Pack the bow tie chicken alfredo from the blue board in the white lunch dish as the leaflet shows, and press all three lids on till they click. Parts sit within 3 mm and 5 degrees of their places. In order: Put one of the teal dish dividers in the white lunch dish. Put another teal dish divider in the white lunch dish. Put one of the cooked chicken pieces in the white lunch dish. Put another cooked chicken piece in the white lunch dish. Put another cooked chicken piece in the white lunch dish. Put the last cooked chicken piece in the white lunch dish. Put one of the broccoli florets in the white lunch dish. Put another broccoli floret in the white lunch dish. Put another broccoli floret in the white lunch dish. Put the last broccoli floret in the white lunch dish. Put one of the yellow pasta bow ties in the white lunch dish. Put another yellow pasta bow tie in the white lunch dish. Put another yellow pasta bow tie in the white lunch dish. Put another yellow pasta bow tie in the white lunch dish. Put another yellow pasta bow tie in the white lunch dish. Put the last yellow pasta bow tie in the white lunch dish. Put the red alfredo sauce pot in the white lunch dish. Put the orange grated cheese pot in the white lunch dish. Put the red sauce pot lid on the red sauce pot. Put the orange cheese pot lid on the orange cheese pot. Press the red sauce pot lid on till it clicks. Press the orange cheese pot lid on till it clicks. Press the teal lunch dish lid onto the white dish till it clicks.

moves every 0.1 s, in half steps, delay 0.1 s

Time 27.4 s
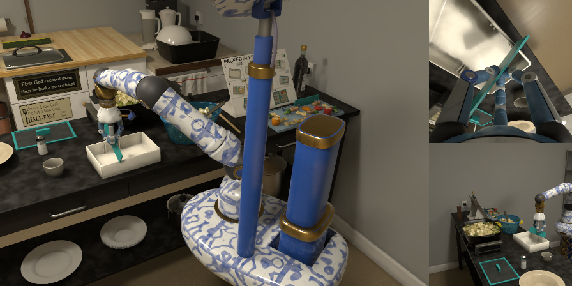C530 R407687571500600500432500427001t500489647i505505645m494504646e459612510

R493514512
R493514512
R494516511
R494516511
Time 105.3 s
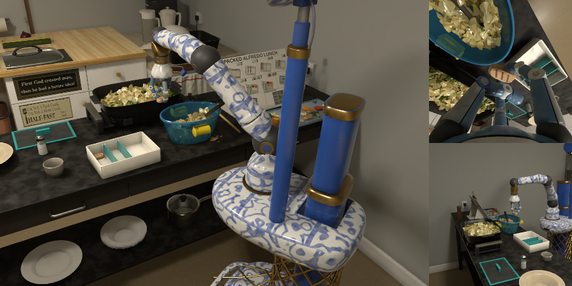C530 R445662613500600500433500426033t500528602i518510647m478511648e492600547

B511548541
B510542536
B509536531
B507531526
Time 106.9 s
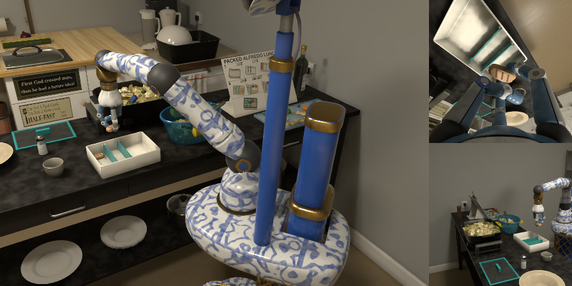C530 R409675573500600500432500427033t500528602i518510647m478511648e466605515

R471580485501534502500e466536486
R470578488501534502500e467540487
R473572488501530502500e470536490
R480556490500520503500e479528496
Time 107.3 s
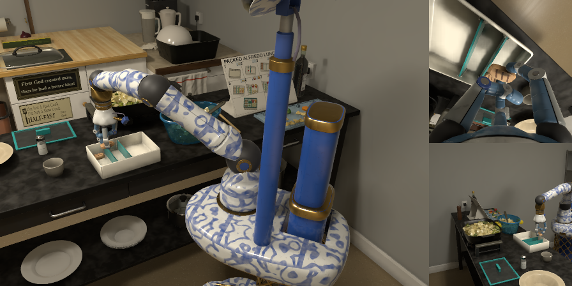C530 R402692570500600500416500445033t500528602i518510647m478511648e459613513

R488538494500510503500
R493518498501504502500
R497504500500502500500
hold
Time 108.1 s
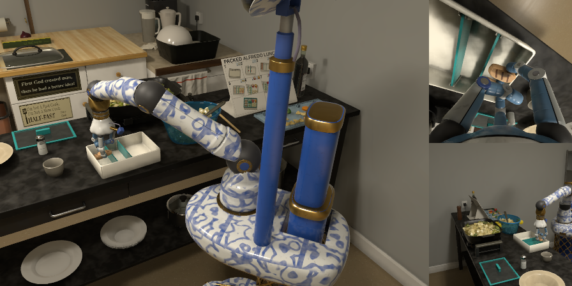C530 R400701569499600500414499450033t500528602i518510647m478511648e457617513

R499564498
R500550500
R502534499
R500522500
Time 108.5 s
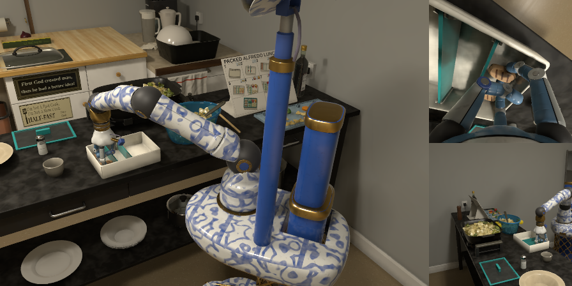C530 R400711569500600499413499450033t500528602i518510647m478511648e454621514

R500512500
hold
hold
Rt500500501i503502500m497502500
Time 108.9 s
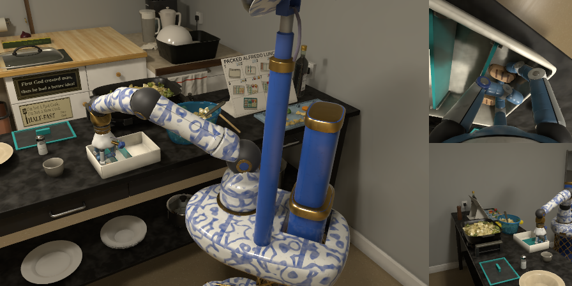C530 R400712569499600500413499450033t500528602i519510648m478511648e454622514

Ri502501500
Rt500500499i502501500
Ri502501500m497502500
Rt500500499m499501500
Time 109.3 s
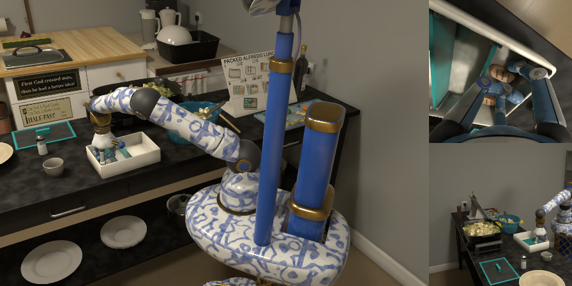C530 R400712569499600500413499450038t500528601i521511648m475513648e454622514

Rt500500501
hold
hold
hold
R501464502
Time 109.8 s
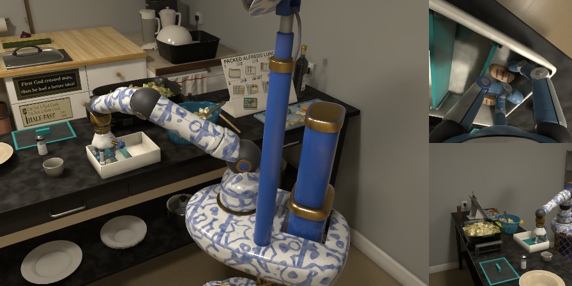C530 R400712569499600500413499450039t500528602i522512648m475514648e454622514

R502432503500504500500e511476491
R505432506500526500500
R503454510502550499500i501501499m499501499
R505472516500566497500
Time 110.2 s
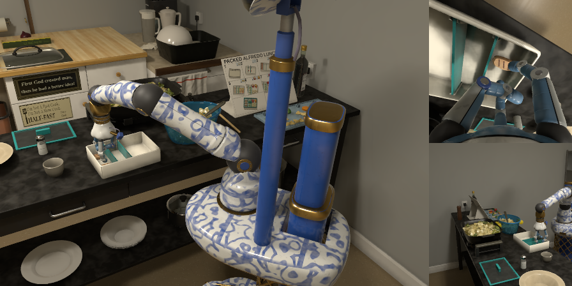C530 R401700570499600500406499467039t500528602i522512647m475514648e456618513

R508480517499572498500m499501499
R509486518500572500500
R509490518500570500500e494510499
R509492518500572500500e492514499
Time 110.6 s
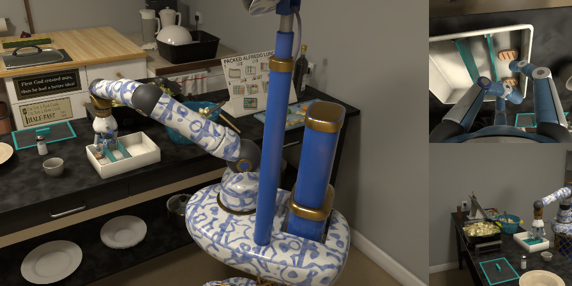C530 R402696574500600500402500519040t500528602i523513647m474515647e455619513

R509494518500572500500
R509496521500570500500
R510496523500568500500
R510496520500554500500
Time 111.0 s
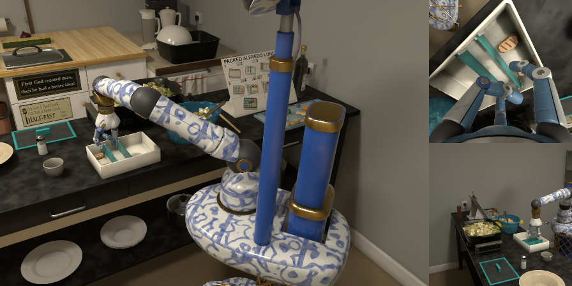C530 R405695579500600500428500569041t500528602i523513647m474515647e454621515

R507496515500536500500
R503498508500518500500
hold
hold
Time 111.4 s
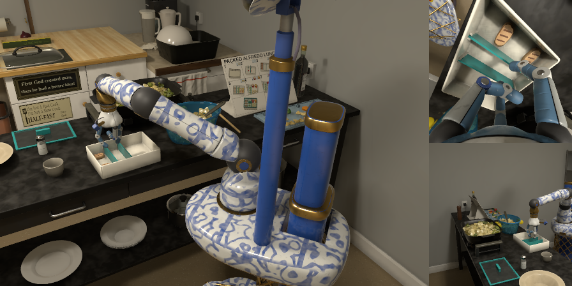C530 R405695580499600500436500577041t500528602i523513647m474515647e454622516

R500500500
hold
hold
hold
Rt500506513i490500509m510494508
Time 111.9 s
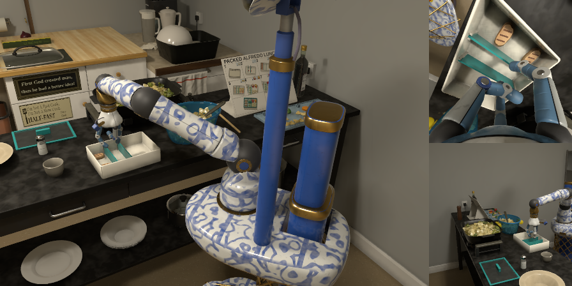C530 R405695580499600500436500577040t500528602i523513647m474515647e454622516

Rt500507523i490500508
Rt500504524
Ri495498500m506496501
Rt500499504i496498500m504497500
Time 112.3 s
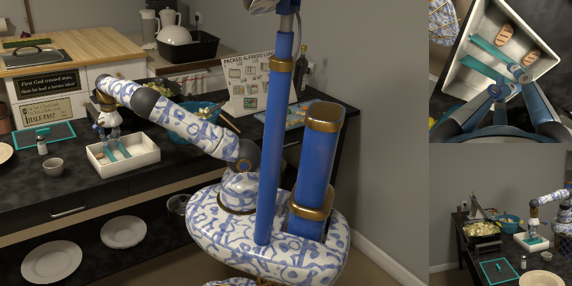C530 R405695580499600500436500577033t500534630i514513655m482510656e454622516

Ri498499500
hold
hold
hold
R481500482502504499500
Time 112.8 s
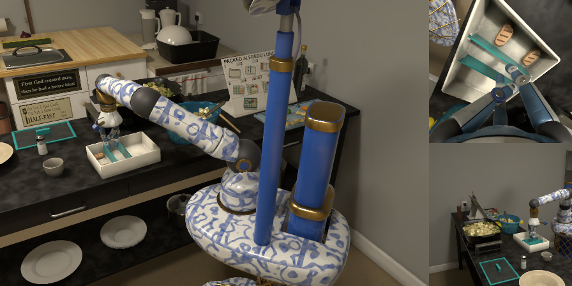C530 R405695580499600500436500577029t500534630i512512655m485508655e454622516

R462504464503506500500e490516477
R458522459e486524475
R467544467501502502500
R481556482500502500500
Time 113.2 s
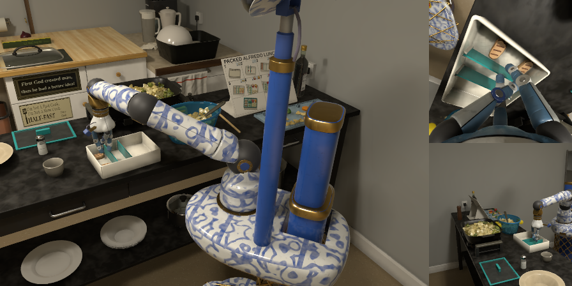C530 R398700573499600501438499579029t500534630i512512655m485508655e451626512

R494556495
R500544500
R502530499
R507514490
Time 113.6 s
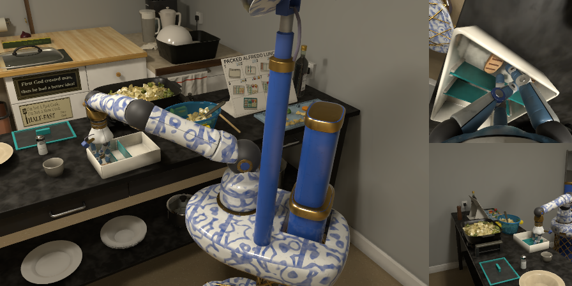C530 R397709572500600501439499579029t500534630i511512655m485508655e449630511

R511504481500498500500
R514500476500496500500m499500500
R514500476500494500500i502499501
R513500477i503499501
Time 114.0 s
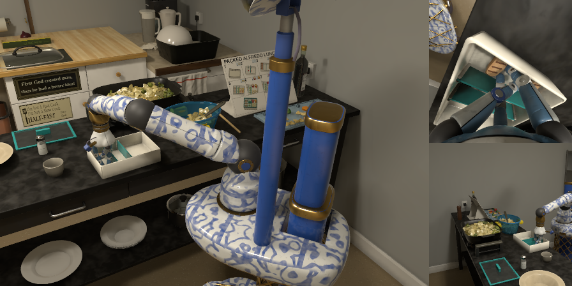C530 R400710567499600501437499577029t500534630i512513655m485508655e450627507

R513500480i503499501e503494475
R511500484i503500500
R507500490
R504500495
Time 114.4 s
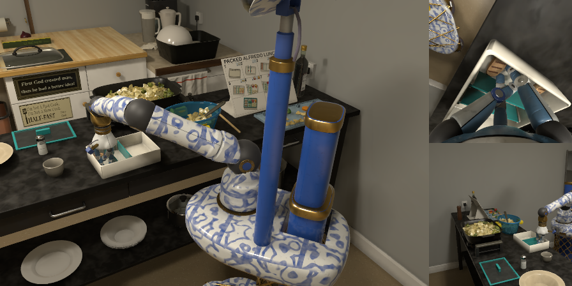C530 R402710565499600501437499577029t500534630i511512655m486509655e451625503

R500494497i504500501
R498464501i504499501
R497434510
R512428529
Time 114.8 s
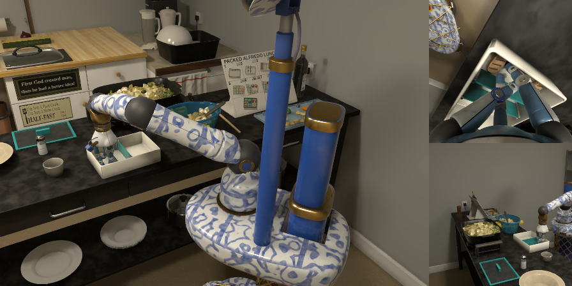C530 R402703565499600501437499577030t500534630i514512656m485508655e453622504

R528442546i499500500
R533466550
R530488542i498501500e501496522
R518498527e499502511
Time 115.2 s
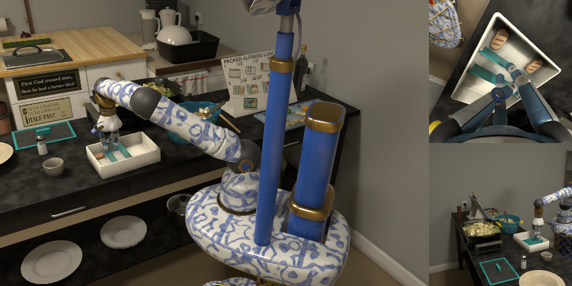C530 R408695575499600501437499577030t500534630i514512656m485508655e455619509

Re500502503
hold
hold
R500500500
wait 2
R502490493500522500500
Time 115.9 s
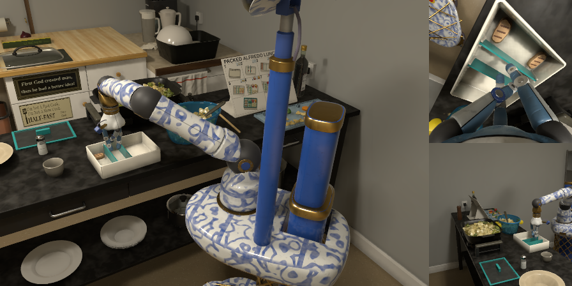C530 R408695576499600501437499577030t500534630i513513656m485508655e455619510

R503480488500546500500
R503476485500560500500
R503478485500566500500e497504480
R502478486499570498500e497508480
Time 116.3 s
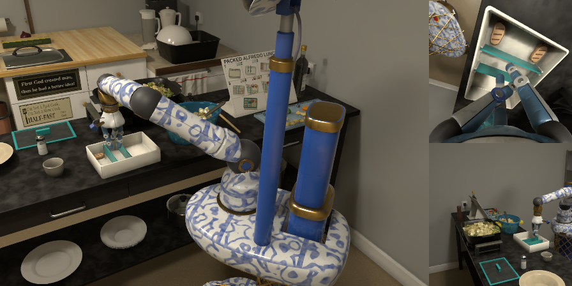C530 R409691574499600501466499594030t500534630i513513656m485508655e455618506

R502478486499570498500e497506482
R505478486500570500500e498502484
R503478485500566500500e499500483
R502480486500552500500e500500487
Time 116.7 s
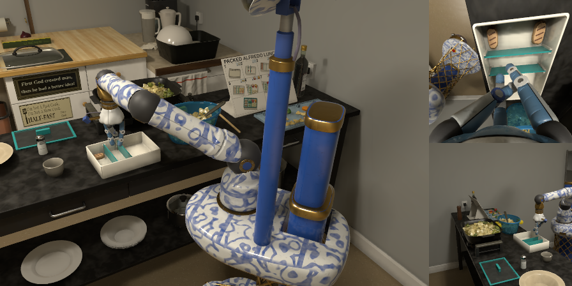C530 R410687571500600501516499599030t500534630i513513656m485508655e455619502

R501484492500536500500e501500492
R502490496499520498500
hold
R500500500500500500500
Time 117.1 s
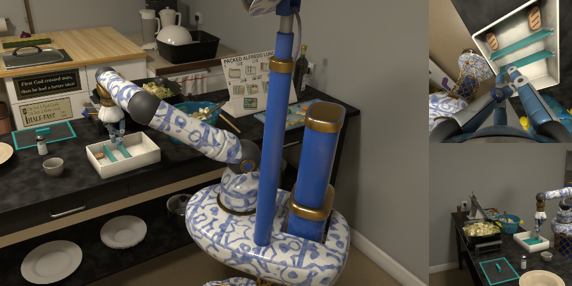C530 R410684569500600500539500592030t500534630i513513656m485508655e455619501

hold
hold
hold
B500501499
B501505496
